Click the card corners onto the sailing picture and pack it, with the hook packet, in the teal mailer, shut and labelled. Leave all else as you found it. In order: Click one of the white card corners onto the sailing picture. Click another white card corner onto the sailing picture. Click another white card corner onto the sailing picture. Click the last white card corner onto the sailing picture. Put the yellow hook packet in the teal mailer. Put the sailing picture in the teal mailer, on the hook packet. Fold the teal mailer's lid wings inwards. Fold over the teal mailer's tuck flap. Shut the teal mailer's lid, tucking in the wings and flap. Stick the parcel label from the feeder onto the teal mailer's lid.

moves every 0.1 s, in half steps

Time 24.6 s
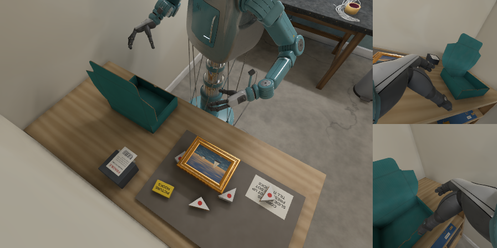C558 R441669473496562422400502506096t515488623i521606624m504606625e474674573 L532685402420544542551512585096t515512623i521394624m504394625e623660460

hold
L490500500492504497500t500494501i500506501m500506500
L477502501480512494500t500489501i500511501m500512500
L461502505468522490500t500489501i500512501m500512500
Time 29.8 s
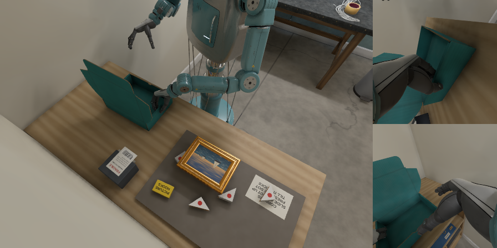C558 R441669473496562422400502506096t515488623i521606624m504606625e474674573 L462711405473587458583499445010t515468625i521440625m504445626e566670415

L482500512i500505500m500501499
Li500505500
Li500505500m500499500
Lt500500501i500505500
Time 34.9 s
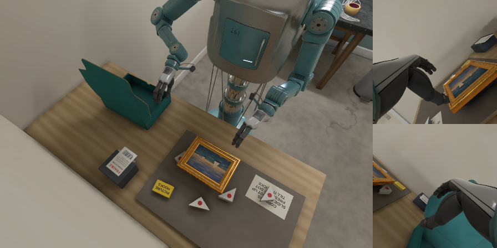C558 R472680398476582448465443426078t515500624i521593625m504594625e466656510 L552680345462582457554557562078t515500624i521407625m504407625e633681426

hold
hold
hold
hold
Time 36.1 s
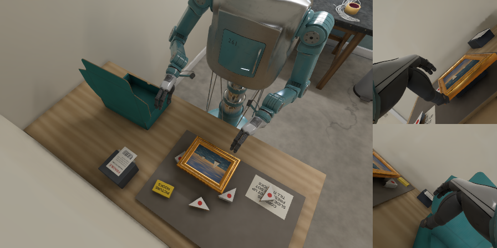C558 R472691398476582448465443426078t515500624i521593625m504594625e486683512 L552691345462582457554557562078t515500624i521407625m504407625e634692425

hold
Re507502500
hold
R500502500
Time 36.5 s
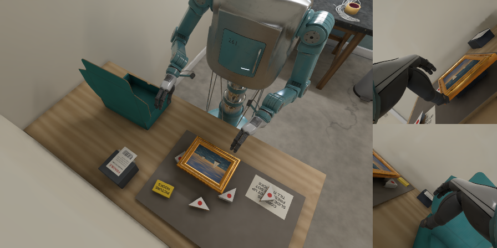C558 R472691398476582448465443426078t515500624i521593625m504594625e488684511 L552691345462582457554557562078t515500624i521407625m504407625e634691425

L508502491504498501500
L524506468517492504500
L545514441529486507500
L566520417541482511500
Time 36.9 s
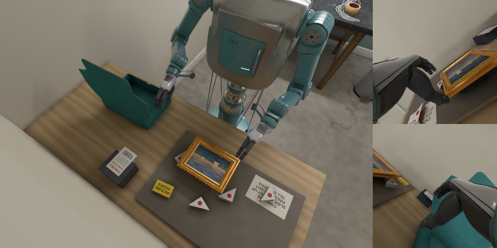C558 R472691398476582448465443426078t515500624i521593625m504594625e488684512 L556693339462585464549552570078t515500624i521407625m504407625e635691421

L578524403547478513500
L581524398550476512500
L581526398550476512500
L581526398551476513500
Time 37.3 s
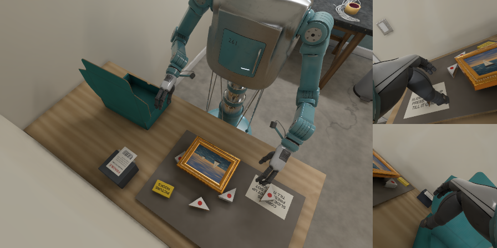C558 R472691398476582448465443426078t515500624i521593625m504594625e488684512 L575699317457590492530523593078t515500624i521407625m504407625e638686404

L577528405547478513500
L563536422537482510500
L543544447525488505500
L521540476513492502500
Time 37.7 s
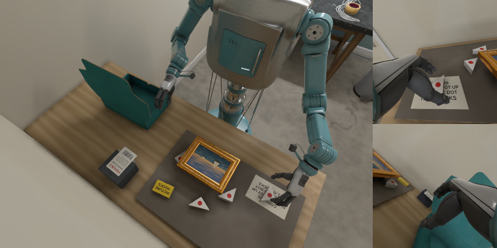C558 R472691398476582448465443426078t515500624i521593625m504594625e488684512 L586706304451586509519500598078t515500624i521407625m504407625e638680391

L507528493
L500516500
hold
hold
hold
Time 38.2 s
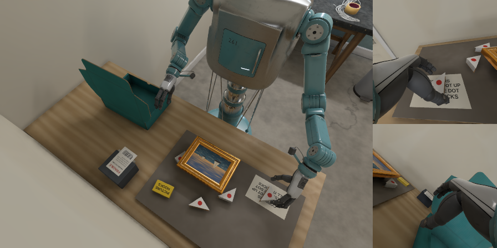C558 R472691398476582448465443426078t515500624i521593625m504594625e488684512 L586709303451587509518500598078t515500624i521407625m504407625e637680390

hold
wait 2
L500516500
L500530500500502500500
L500536500
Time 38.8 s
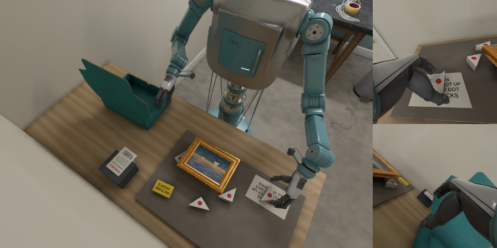C558 R472691398476582448465443426078t515500624i521593625m504594625e488684512 L586712303451587509518500598078t515500624i521407625m504407625e637680391

L501530498
L500528500
L500524500
L500516500
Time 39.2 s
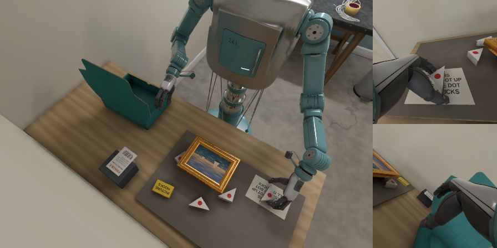C558 R472691398476582448465443426078t515500624i521593625m504594625e488684512 L586718303451587509519500598078t515500624i521407625m504407625e636680391

L500506500
hold
hold
Lt500495500i500506500m500506500
Lt500489500i500512500m500511500
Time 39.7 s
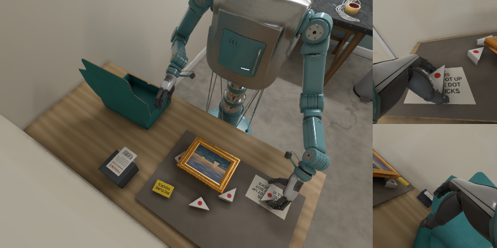C558 R472691398476582448465443426078t515500624i521593625m504594625e488684512 L586719303451587509518500598076t515499624i521408625m504407625e636681391

Lt500488500i500512500m500512500
Lt500489500i500512500m500512500
Lt500490500i500512500m500512500
Lt500502500i500499500m499512500
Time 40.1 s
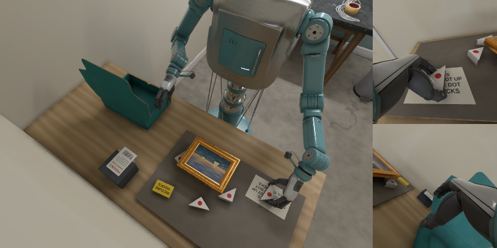C558 R472691398476582448465443426078t515500624i521593625m504594625e488684512 L586719303451587509518500598053t515489625i521420626m505423625e636681391

Lt501499500i500501500m499498500
Lt501495500i500503500
Lt500493500m500495500
Lt500493499i500504499m500498500
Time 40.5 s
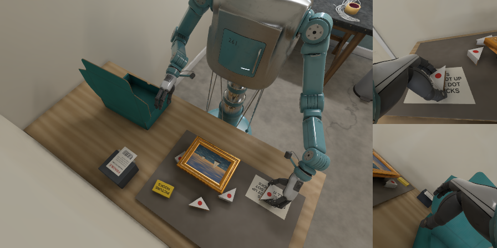C558 R472691398476582448465443426078t515500624i521593625m504594625e488684512 L586719303451587509518500598053t515489625i521420626m504422625e636681392

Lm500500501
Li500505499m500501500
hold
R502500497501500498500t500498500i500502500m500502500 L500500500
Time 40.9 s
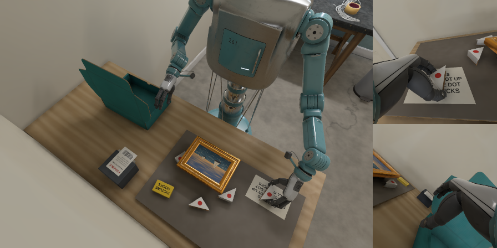C558 R472691398476582448465443426078t515500624i521593625m504594625e488684512 L586719303451587509518500598051t515487624i522420625m504422625e636681391

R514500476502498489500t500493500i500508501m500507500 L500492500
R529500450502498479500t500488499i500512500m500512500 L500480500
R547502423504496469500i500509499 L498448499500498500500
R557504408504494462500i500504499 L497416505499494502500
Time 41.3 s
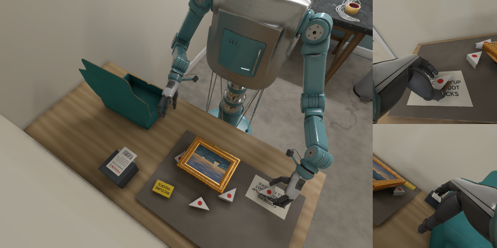C558 R478692388488585449459449424096t515490624i521604625m504604626e489686501 L586714303451587509518500598047t515485624i521423625m504422625e637680391

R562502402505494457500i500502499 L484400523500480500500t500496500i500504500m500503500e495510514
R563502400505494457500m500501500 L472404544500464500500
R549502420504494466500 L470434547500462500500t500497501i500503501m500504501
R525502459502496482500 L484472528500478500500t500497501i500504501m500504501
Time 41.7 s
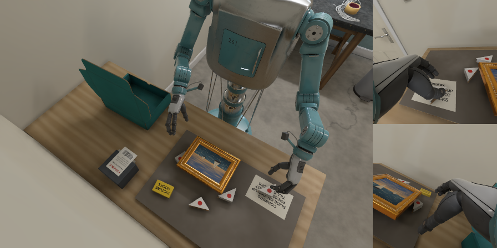C558 R491692369514587453450465421096t515488623i521605624m504606625e493686479 L582696310450587499498500600040t515481624i521427625m504425625e634684396

R507500490 Lt500497500i500504500m500504500
Lt500496500m500504500
R500500500500500500500 L500500500t500498499i500502499m500501499
L502502497500508500500t500502500i500498500m500497500
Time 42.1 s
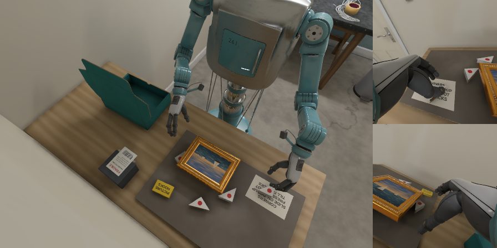C558 R492692368517587453450467420096t515488623i521606624m504606625e493686478 L581695311450587498495500600032t516477624i521431625m504430625e633684397

L506506495500522500500t500512501i500487501m500487501
L511512488500536500500t500520501i500478501m500480501
L513516485500546500500t500519500i500479500m500481500
L513516485500552500500
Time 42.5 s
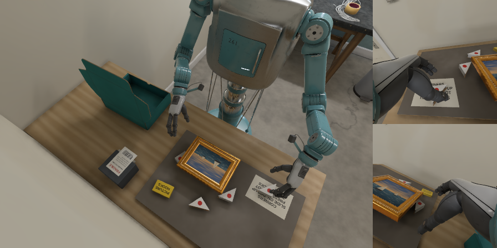C558 R492692368517587453450467420096t515488623i521606624m504606625e493686478 L583698309452587511522500597072t515496625i521409626m504409626e638680392

L515516486500554500500
L515518486502554501500
L513520485502554501500
L512526486500548500500
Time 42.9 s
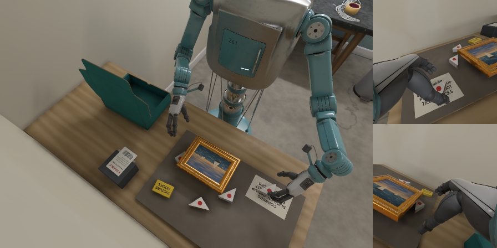C558 R492692368517587453450467420096t515488623i521606624m504606625e493686478 L586702307459586529558500582078t515500624i521407625m504407625e640672381

L510536490500538500500
L506538495500524500500
L501532498
L500522500498502499500
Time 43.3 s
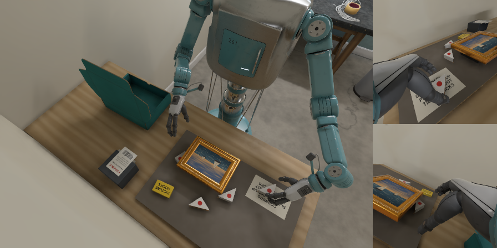C558 R492692368517587453450467420096t515488623i521606624m504606625e493686478 L588709306464586535569500572078t515500624i521407625m504407625e636667375

hold
hold
hold
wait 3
L500516500
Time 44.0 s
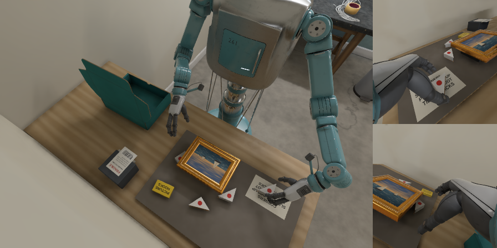C558 R492692368517587453450467420096t515488623i521606624m504606625e493686478 L588709306464587534569500572078t515500624i521407625m504407625e636667375

L500530500
L500534500
L500530500
L500528500
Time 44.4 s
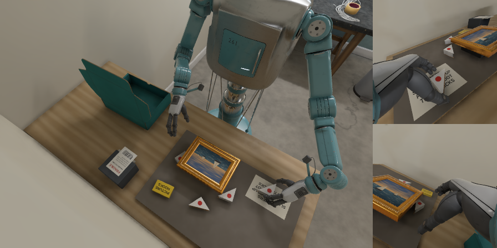C558 R492692368517587453450467420096t515488623i521606624m504606625e493686478 L588716306464587535569500572078t515500624i521407625m504407625e634667375

L500524500
L500514500
hold
L500502500500498500500
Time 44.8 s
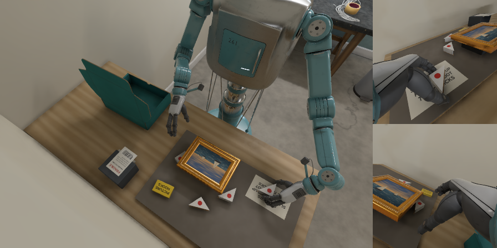C558 R492692368517587453450467420096t515488623i521606624m504606625e493686478 L588719306464587534569500573078t515500624i521407625m505407625e633667374

hold
hold
Lt500494500i500505500m499505500
Lt500488500i500511500m499511500
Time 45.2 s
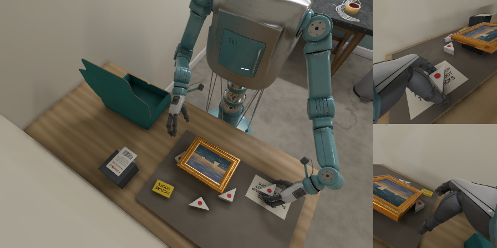C558 R492692368517587453450467420096t515488623i521606624m504606625e493686478 L588719306463587534568500573073t515497624i521409625m505408625e633668375

Lt500488500i500512500m499512500
Lt500489500i500511500m500512500
Lt500489500i500512500m500512500
Lt500502500i500499500m500512500
